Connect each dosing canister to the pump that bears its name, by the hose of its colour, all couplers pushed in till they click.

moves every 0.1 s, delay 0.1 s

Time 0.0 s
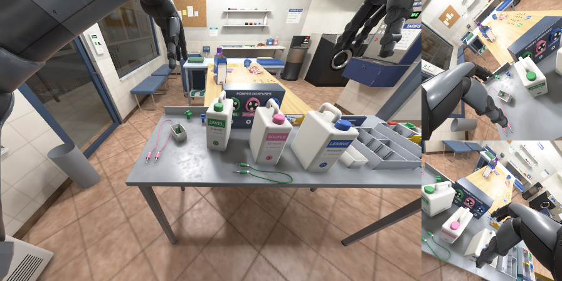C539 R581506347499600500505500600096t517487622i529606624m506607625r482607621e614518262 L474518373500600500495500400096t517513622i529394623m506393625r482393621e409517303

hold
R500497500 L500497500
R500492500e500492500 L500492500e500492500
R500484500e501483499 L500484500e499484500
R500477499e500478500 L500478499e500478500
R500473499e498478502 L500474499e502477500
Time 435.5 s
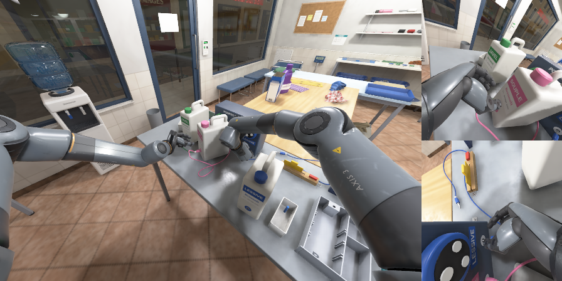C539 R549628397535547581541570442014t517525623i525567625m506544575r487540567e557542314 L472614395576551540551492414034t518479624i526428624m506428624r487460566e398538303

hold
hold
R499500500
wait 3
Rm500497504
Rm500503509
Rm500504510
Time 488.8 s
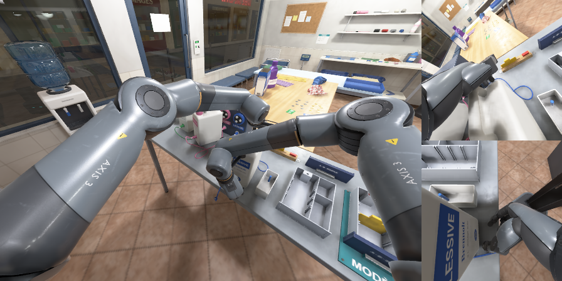C539 R524633345510575565540557428023t516519624i526573625m506545582r487540567e572536310 L552601382500600500448500415000t558410567i527413624m506412624r484411621e469528313

Rm500502503
Rm500502503
Rm500502503
R498500499500500501500m500503505
R487499496500500504500m500503505
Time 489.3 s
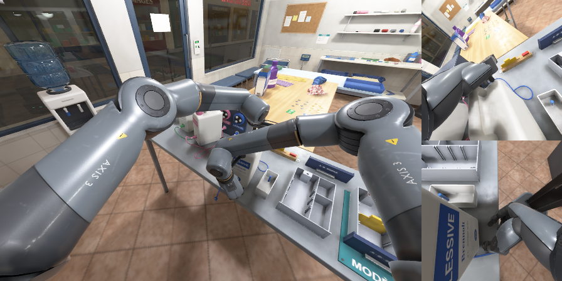C539 R524633345510575565540557428025t516519624i526573625m506548586r487540567e572536310 L552601382500600500448500415000t558410567i527413624m506412624r484411621e469528313

R475497493499500507500m500503505
R464498490498501511500m500504505e493501502
R457499488498501514500m500504505e492505503
R454502487497502517500m500504505
R453506486496503520500m500504505
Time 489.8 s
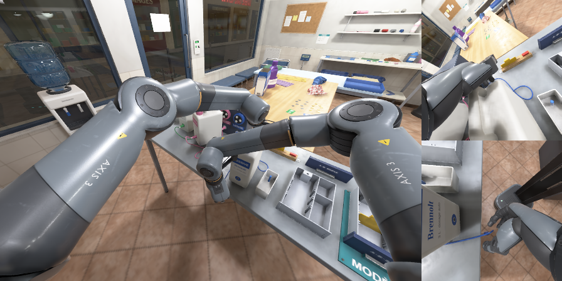C539 R503633340494578562525562425028t516519624i526573625m506554595r487540567e569539312 L552601382500600500448500415000t558410567i527413624m506412624r484411621e469528313

R454510488496504522500m500505504
R456514491497505524500m500505504
R461518494497507526500m500504504
R466520496497508526500m500502503
R472521498498509525500m500501503
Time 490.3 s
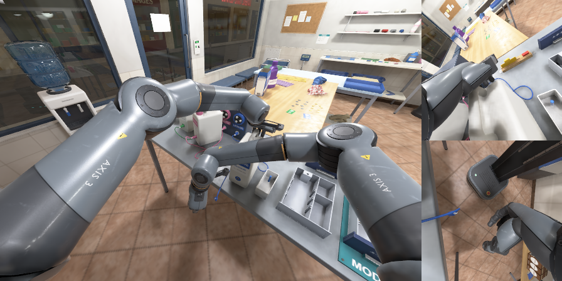C539 R481640336469574560492561421031t516519624i526573625m506560601r487540567e570550312 L552601382500600500448500415000t558410567i527413624m506412624r484411621e469528313

R477523500499510524500m500501503
R482523501500512524500
R486522500500513524500m500501503
R490520499500513523500
R493519499500514522500m500501502e512535483
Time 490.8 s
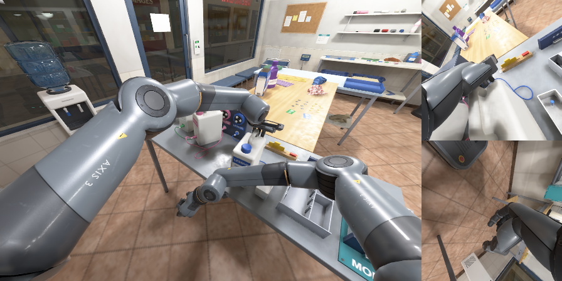C539 R469652336453555569447545428032t516519624i526573625m506562606r487540567e578574305 L552601382500600500448500415000t558410567i527413624m506412624r484411621e469528313

R496517498500515522500m500501502e511533481
R497514497500516521500m500501502e513543471
R498510496500517520500m500501502
R501509496500518520500m500501502
R506507498500519519500m500501502
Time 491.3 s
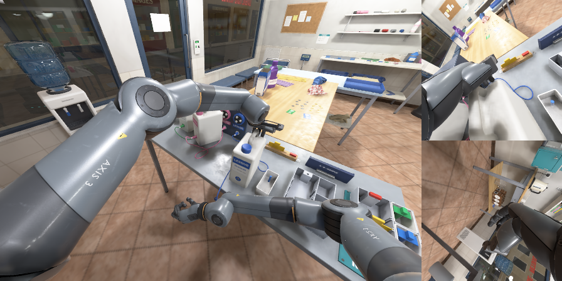C539 R467658336459538583415517450032t516519624i526573625m506563609r487540567e584601285 L552601382500600500448500415000t558410567i527413624m506412624r484411621e469528313

R507505498500519518500m500501502
R509505499500520517500m500501502e496535449
R511504500501521516500m500501502e492530451
R515505501501522514500m500501502
R518506501501522513500m500501502
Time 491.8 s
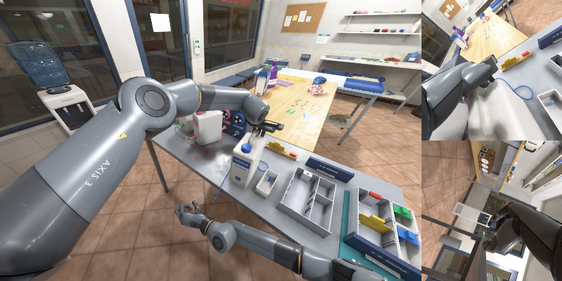C539 R473660336480528594402490482033t516519624i526573625m506565612r487540567e582615264 L552601382500600500448500415000t558410567i527413624m506412624r484411621e469528313

R520508501501523512500m500501502
R523509501502524511500m500501502
R526511500502525508500m500501502
R527513499502525506500m500502502
R527515497503524504500m500502502
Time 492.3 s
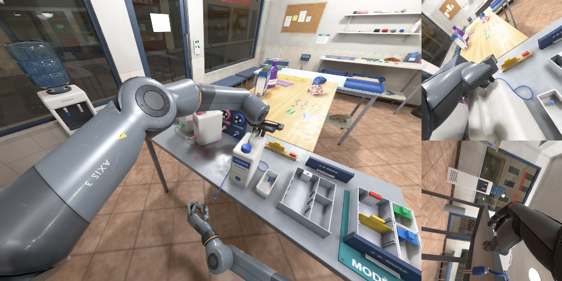C539 R489666337522525594409469529034t516519624i526573625m506567616r487540567e571624242 L552601382500600500448500415000t558410567i527413624m506412624r484411621e469528313

R525516496503522502500m500502502
R520514495502518500500m500501502
R515510496501514499500m500501502
R508506497m500502502
R503502499500502500500m500502502
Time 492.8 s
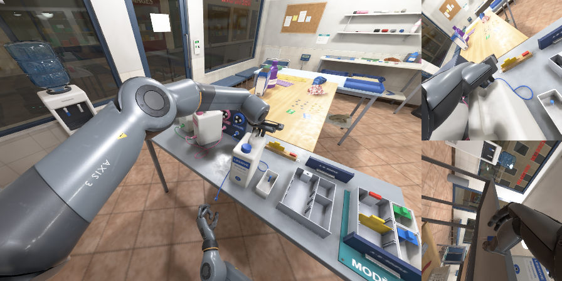C539 R500672334548523585422467553036t516519624i526573625m506570619r487540567e562626236 L552601382500600500448500415000t558410567i527413624m506412624r484411621e469528313

R500500500500501500500m500502502
Rm500502502
Rm500502502
R500500500m500502502
Rm500502502
R501497504m500502502
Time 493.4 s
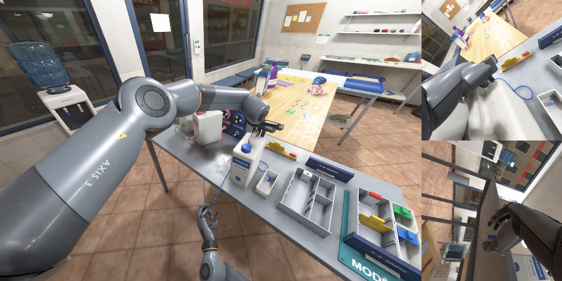C539 R500672334549523584422467554037t516519624i526573625m506573622r487540567e562626236 L552601382500600500448500415000t558410567i527413624m506412624r484411621e469528313

R501493508m500502501
R501491511m500501501
R501490513
R502490513e499500501
R504490512
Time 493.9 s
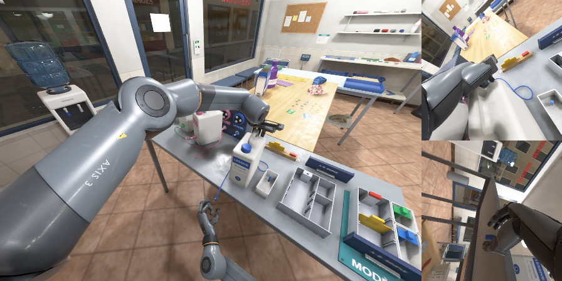C539 R501668339549523584422467554039t516519624i526573625m506576625r487540567e562626238 L552601382500600500448500415000t558410567i527413624m506412624r484411621e469528313

R505491510
R506492509
R505494507
R503496505
hold
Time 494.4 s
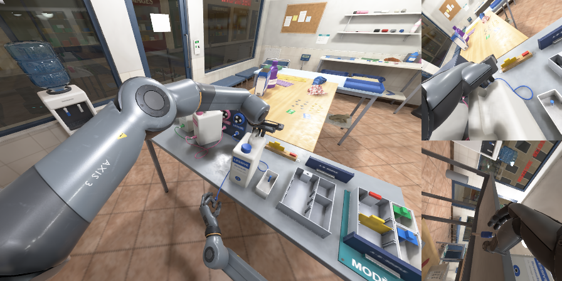C539 R504664344549523584422467554039t516519624i526573625m506576625r487540567e564626238 L552601382500600500448500415000t558410567i527413624m506412624r484411621e469528313

R501499501
R500500500
R500500500
hold
hold
R500500499
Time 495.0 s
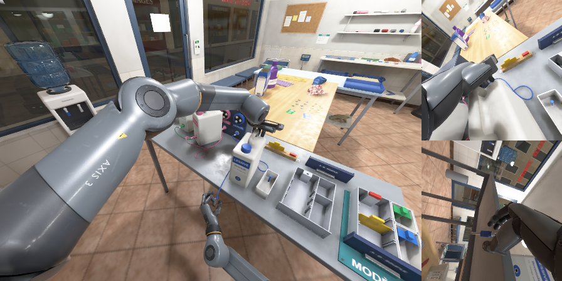C539 R504663345549523584422467554039t516519624i526573625m506576625r487540567e564626238 L552601382500600500448500415000t558410567i527413624m506412624r484411621e469528313

R499501498
hold
hold
hold
Rt502510501i500496501m500496501
Rt501509501i499494500m500494500
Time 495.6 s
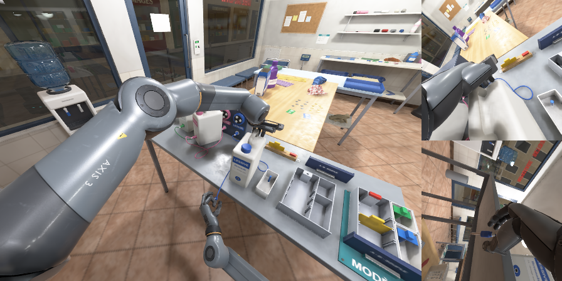C539 R504664344549523584422467554036t516521624i526573626m506575625r487540567e564626238 L552601382500600500448500415000t558410567i527413624m506412624r484411621e469528313

Rt501509500i499493499m500494499
Rt502511499i499491498m500493499
Rt502511499i499492498m500493499
Ri500494499m500494499
Rt501507499i499494499m500493499
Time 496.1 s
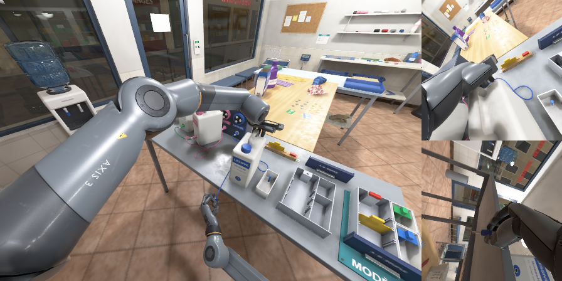C539 R504664344549523584422467554012t518535624i525563624m506564624r487540567e564626238 L552601382500600500448500415000t558410567i527413624m506412624r484411621e469528313

Rt502510498m500493498
Rt503514497m500494498
Rt503516495m500493498
Rm500493498
Rt502512496m500494498
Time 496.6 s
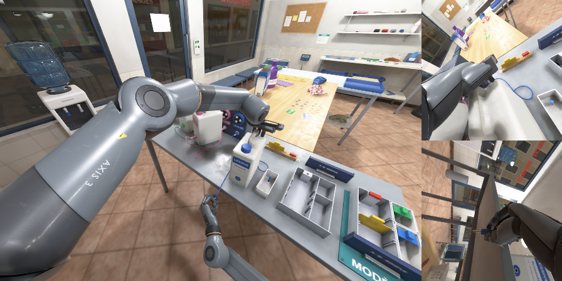C539 R504664344549523584422467554007t520538624i525564625m506558623r487540567e564626238 L552601382500600500448500415000t558410567i527413624m506412624r484411621e469528313

Rt499499499i500501500m500504499
Rt498495499i500504500
hold
Rt498492499i500504499m500504499
Rt498489501i500502500m500505501
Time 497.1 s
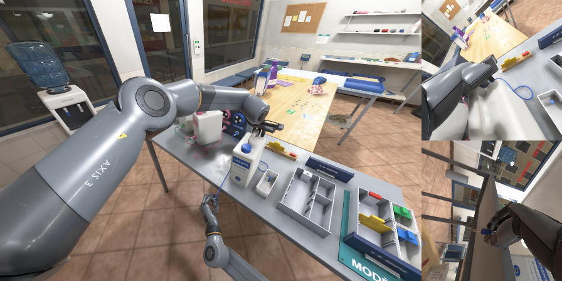C539 R504664344549523584422467554016t518533623i525568625m506562622r487540567e564626238 L552601382500600500448500415000t558410567i527413624m506412624r484411621e469528313

Rt499493501i500501500m500503502
Rm500500502
hold
Rt500501500m500499501
hold
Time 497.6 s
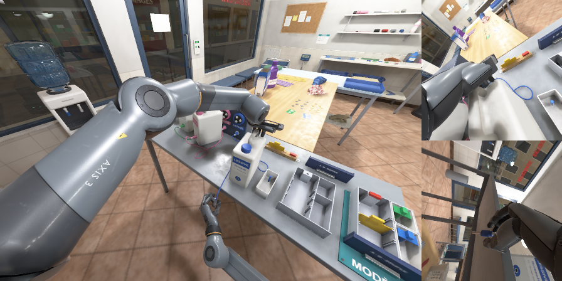C539 R504664344549523584422467554025t517526624i526569625m506564624r487540567e564626238 L552601382500600500448500415000t558410567i527413624m506412624r484411621e469528313

hold
R501499499
R501498498
hold
R500499499
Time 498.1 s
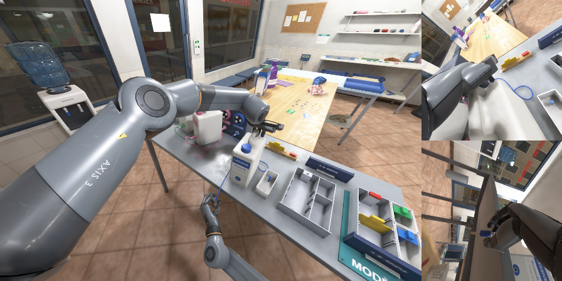C539 R504663344549523584422467554024t517526624i526569625m506564625r487540567e564626238 L552601382500600500448500415000t558410567i527413624m506412624r484411621e469528313

hold
hold
hold
hold
Rt502509500i500496500m500493498
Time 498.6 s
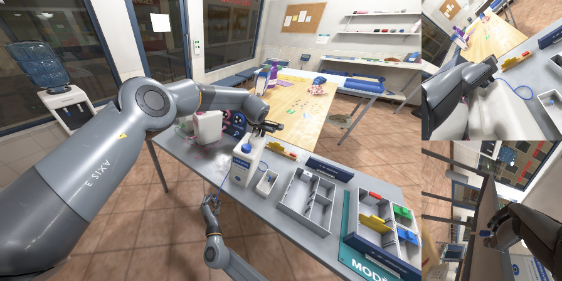C539 R504663344549523584422467554024t517526624i526569625m506564625r487540567e564626238 L552601382500600500448500415000t558410567i527413624m506412624r484411621e469528313

Ri499494499
Rt501509500i499494499m500493498
Rt501506500i500493499m500493498
Ri499494499m500493497
Rt501506498i499494499m500493497
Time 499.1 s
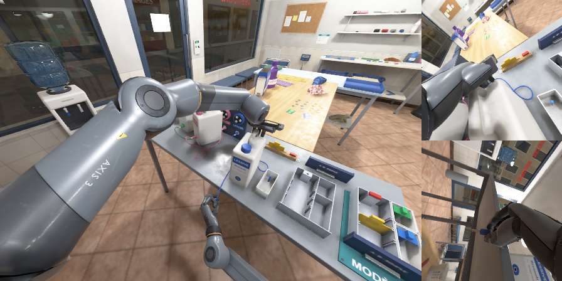C539 R504663344549523584422467554007t519535625i525562624m506555622r487540567e564626238 L552601382500600500448500415000t558410567i527413624m506412624r484411621e469528313

Rt501508498i499493499m500493496
Ri499494498m500493496
R500500500t502511497m500493496
Rt502512497m500493496
Rt502513496
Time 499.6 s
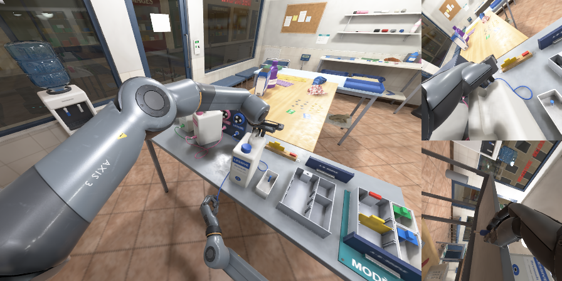C539 R504663344549523584422467554003t519535625i525561624m506549619r487540567e564626238 L552601382500600500448500415000t558410567i527413624m506412624r484411621e469528313

hold
Rt500502499m500505504
Rt498493500i500504500m500508505
Rt499494499
Rt499495499m500508504
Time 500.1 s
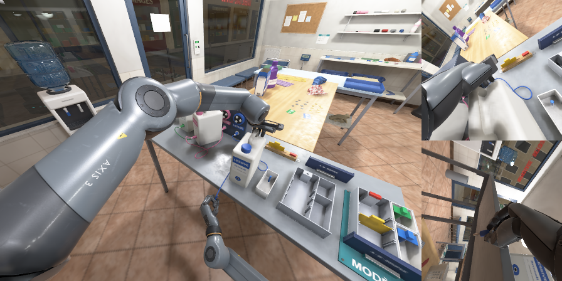C539 R504663344549523584422467554008t519533624i525564624m506552621r487540567e564626238 L552601382500600500448500415000t558410567i527413624m506412624r484411621e469528313

Rt499491500i501504500m500507503
Rt499495500i500505500m500506501
Ri500503500m500505500
Rt500501500m500505500
Rm500506501
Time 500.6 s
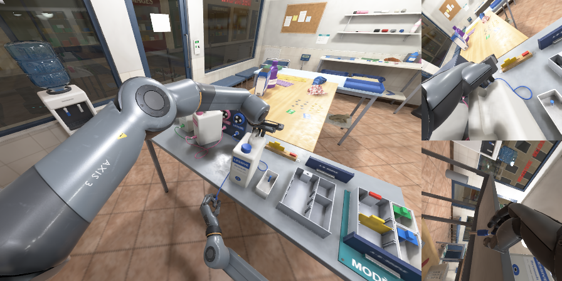C539 R504663344549523584422467554021t518527623i526569624m506560624r487540567e564626238 L552601382500600500448500415000t558410567i527413624m506412624r484411621e469528313

hold
hold
R500500500501499502500
R500501500502498503500
hold
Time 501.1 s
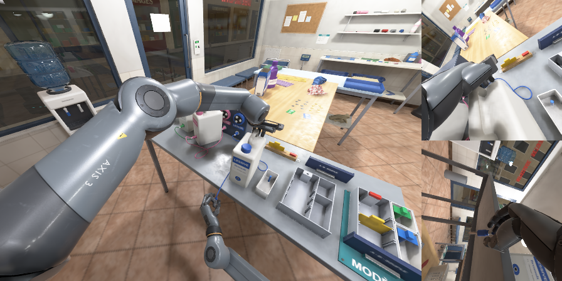C539 R504663344547523585422464552023t518528624i526569624m506565624r487540567e565626239 L552601382500600500448500415000t558410567i527413624m506412624r484411621e469528313

hold
hold
hold
hold
hold
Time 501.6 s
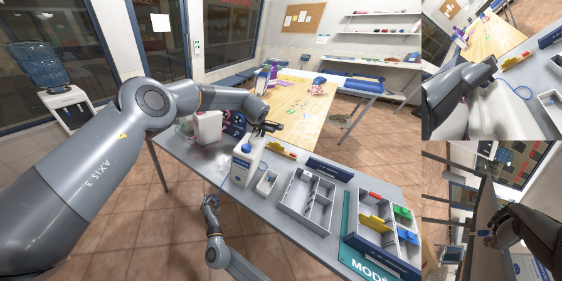C539 R504664344546523586422464552023t518528624i526569624m506565624r487540567e565626239 L552601382500600500448500415000t558410567i527413624m506412624r484411621e469528313

hold
hold
hold
hold
hold
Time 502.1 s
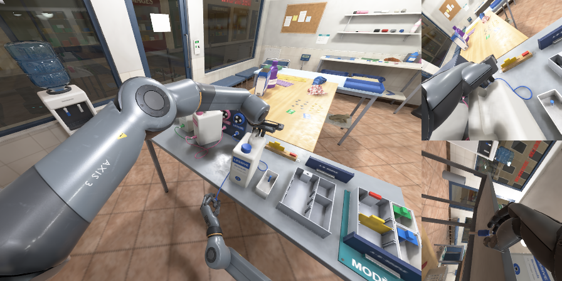C539 R504664344546523586422464552023t518528624i526569624m506565624r487540567e565626239 L552601382500600500448500415000t558410567i527413624m506412624r484411621e469528313

hold
R499503498
R498505496
hold
R500501499
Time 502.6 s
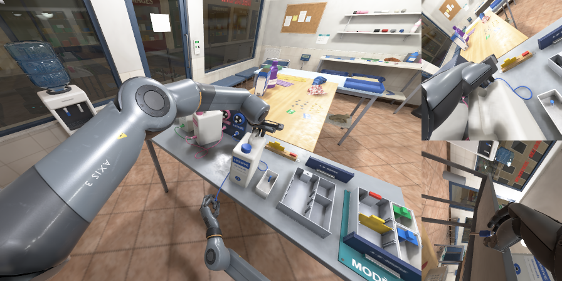C539 R503665343546522586422464552023t518528624i526569624m506565624r487540567e565626239 L552601382500600500448500415000t558410567i527413624m506412624r484411621e469528313

hold
hold
hold
R501501500
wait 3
Rt501507501i500496501m500496501
Ri500496500
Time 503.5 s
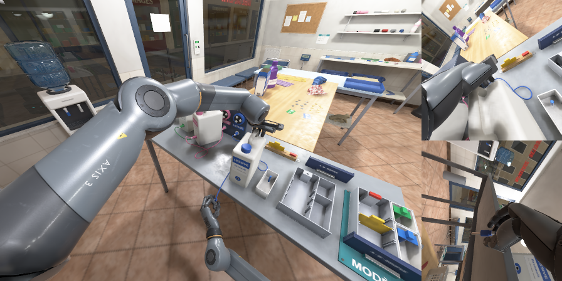C539 R504665343546523586422464552022t518528624i526569624m506565624r487540567e565626239 L552601382500600500448500415000t558410567i527413624m506412624r484411621e469528313

Rt501508500i499495500m500495500
Rt501506500i499493499m500495499
Ri499494499
Rt501504499i500493498
Ri500493498m500498500
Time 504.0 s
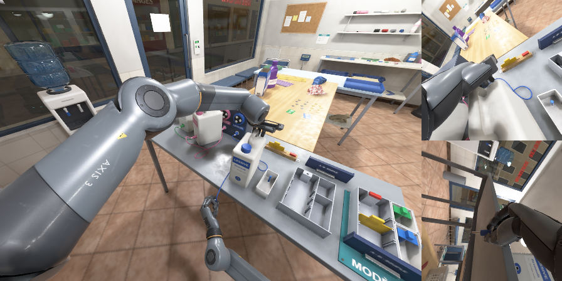C539 R504665343546523586422464552009t519535625i525562625m506559625r487540567e565626239 L552601382500600500448500415000t558410567i527413624m506412624r484411621e469528313

Rt500503499m500498500
Rt501504498m500498500
Rt501506498
Rt502508498
hold
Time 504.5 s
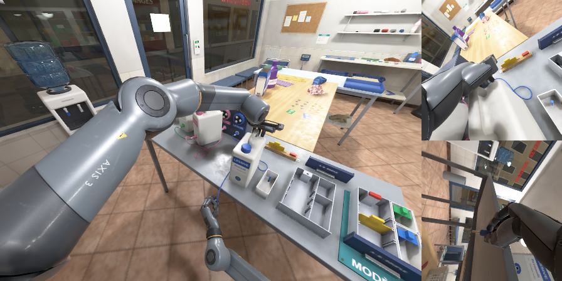C539 R504665343546523586422464552007t519535624i525560624m506557625r487540567e565626239 L552601382500600500448500415000t558410567i527413624m506412624r484411621e469528313

R501499500500499501500
R502494496500494502500
R502487490499489504500
R498482486497483504500
R492480484497479502500
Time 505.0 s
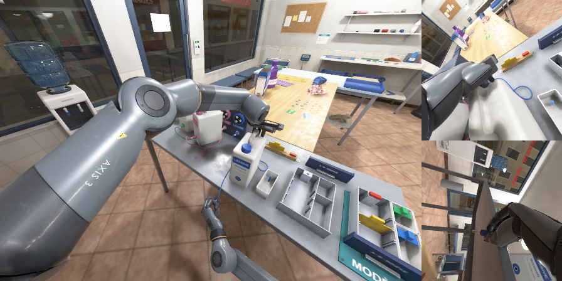C539 R503660340531526591417461540007t519535624i525560624m506557625r487540567e576623238 L552601382500600500448500415000t558410567i527413624m506412624r484411621e469528313

R487481484496477498500
R485483486496477496500
R486486488496477493500
R488487490497477491500
R491488491498478489500
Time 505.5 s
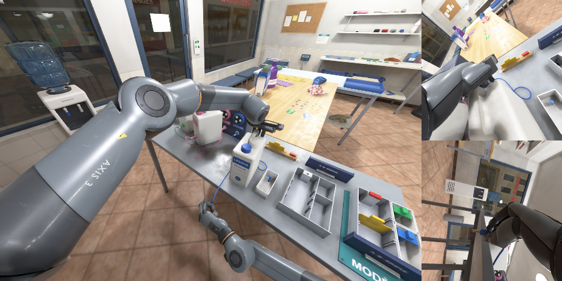C539 R494652332493533594404471503007t520535624i525560624m506557625r487540567e595613246 L552601382500600500448500415000t558410567i527413624m506412624r484411621e469528313

R493489493498479487500
R495490495499480486500
R497490497500481485500
R499489499500481484500
R501488500501481484500
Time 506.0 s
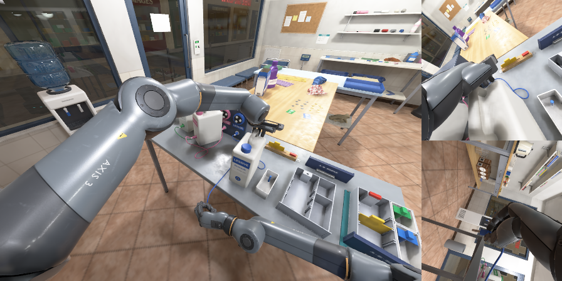C539 R491647329471539587405495470007t520535624i525560624m506557625r487540567e603603258 L552601382500600500448500415000t558410567i527413624m506412624r484411621e469528313

R502487501502482483500
R504486503502483482500e500440552
R505485503502484482500
R506484504502485481500e498467521
R505484502502485481500
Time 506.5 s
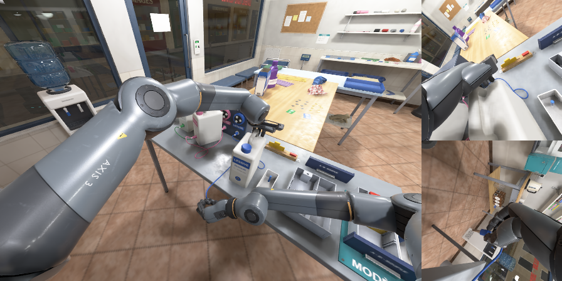C539 R493640329459548577423526442007t520535624i525561624m506557625r487540567e607575283 L552601382500600500448500415000t558410567i527413624m506412624r484411621e469528313

R507484502503486480500
R508485503504487479500
R509487503504489479500
R509490503503490479500
R510491504503490478500
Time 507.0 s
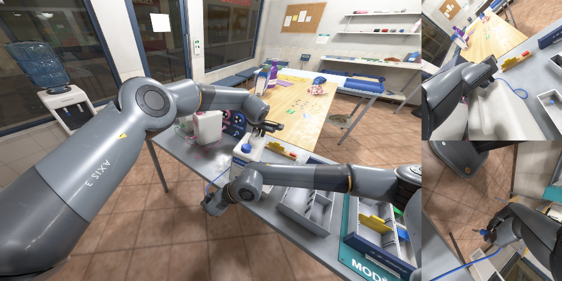C539 R498632330462560570455554429006t520535624i525561624m506557625r487540567e604561292 L552601382500600500448500415000t558410567i527413624m506412624r484411621e469528313

R511493504504491477500
R512494504505492477500
R512496505505493477500
R511498505504494477500
R511499506504494477500e472485517
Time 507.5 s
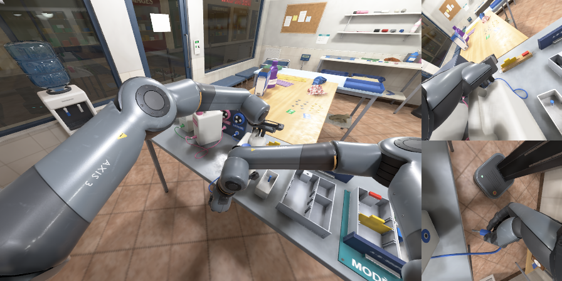C539 R506629333480568570498571430006t520536624i525561624m506557625r487540567e592550303 L552601382500600500448500415000t558410567i527413624m506412624r484411621e469528313

R512501505505494477500e470485516
R512502505505494477500
R511504504504494477500
R511505505505494476500
R510505505505494477500
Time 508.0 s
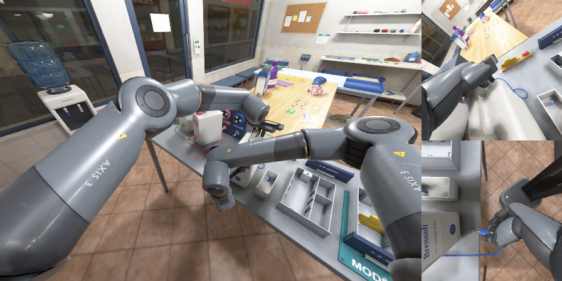C539 R513630335500567574534570437006t520536624i525561624m506557625r487540567e579545309 L552601382500600500448500415000t558410567i527413624m506412624r484411621e469528313

R509505504505494478500
R509505503504494479500e465496507
R507504503503495483500e470495505
R504503502503497488500
R503502501502499493500
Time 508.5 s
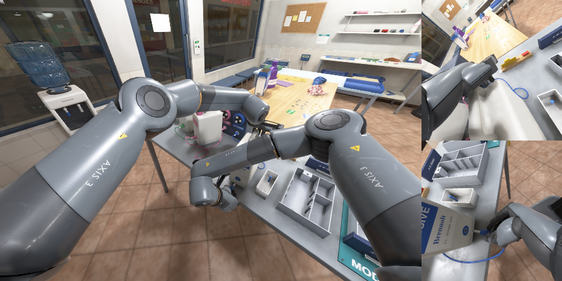C539 R518633337516557580565555448006t520536624i525561624m506557625r487540567e560544314 L552602382500600500448500415000t558410567i527413624m506412624r484411621e469528313

hold
hold
hold
hold
R502501502501498500500
R504502504502495499500
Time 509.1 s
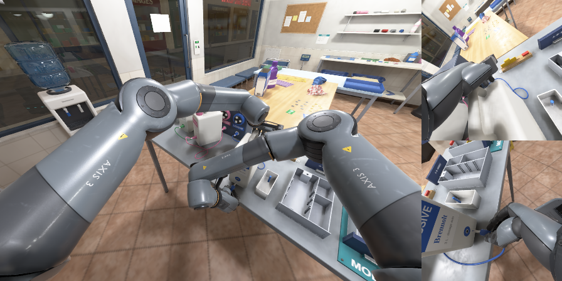C539 R519634338517556581567554448006t520536624i525561624m506557625r487540567e559544314 L552602382500600500448500415000t558410567i527413624m506412624r484411621e469528313

R505502505502495499500
R505501504501496499500
R503500502501497499500
R501500501
hold
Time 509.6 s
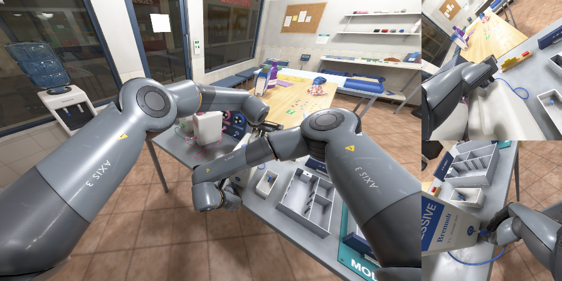C539 R521634340512554583571554455006t520536624i525561624m506557625r487540567e560543314 L552602382500600500448500415000t558410567i527413624m506412624r484411621e469528313

hold
R500500501499501500500
R500499502499501501500
R502498503499500501500
R503499504
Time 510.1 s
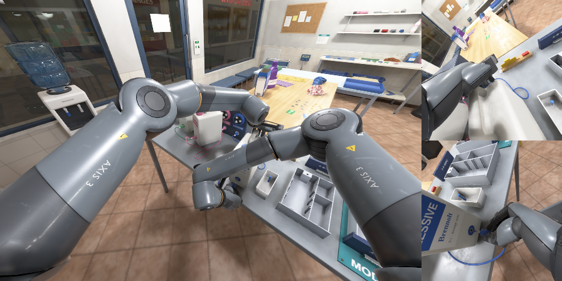C539 R521634341512555583571554454006t520536624i525561624m506557625r487540567e560543314 L552602382500600500448500415000t558410567i527413624m506412624r484411621e469528313

R503500504
R503500504
R503500504
R502500503
R501500502
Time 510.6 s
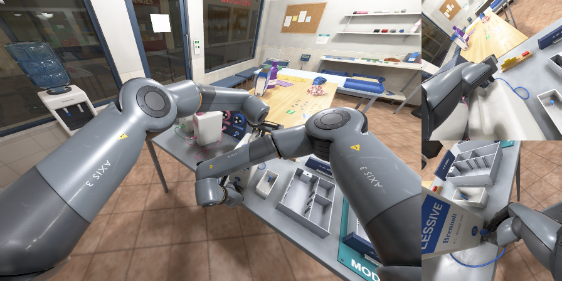C539 R523634343512555583571554454006t519536624i525561624m506557625r487540567e562542313 L552602382500600500448500415000t558410567i527413624m506412624r484411621e469528313

hold
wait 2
Rt501505499m500493496
Rt501507498m500492496
Rt502509497m500492496
Rt502512497m500492495
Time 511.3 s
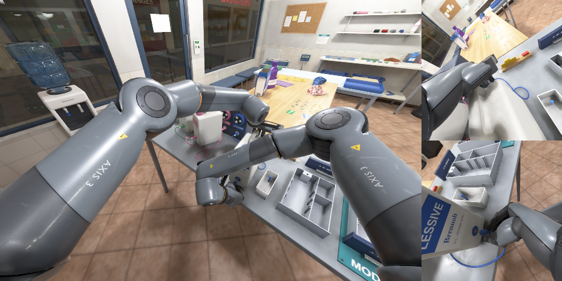C539 R523634343512555583571554454006t519535625i525560624m506554623r487540567e562542314 L552602382500600500448500415000t558410567i527413624m506412624r484411621e469528313

Rt503514496m500492495
Rt503516495
hold
hold
hold
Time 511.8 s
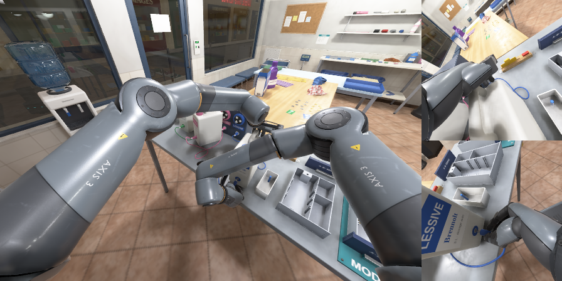C539 R523634343512555583571554454005t520536624i525560624m506553623r487540567e562542314 L552602382500600500448500415000t558410567i527413624m506412624r484411621e469528313

Rt499495500i500504500m500494496
Rt499493500m500492495
Rt499493499
Rt499496499i500503500m500492495
Rt500500499i500501500
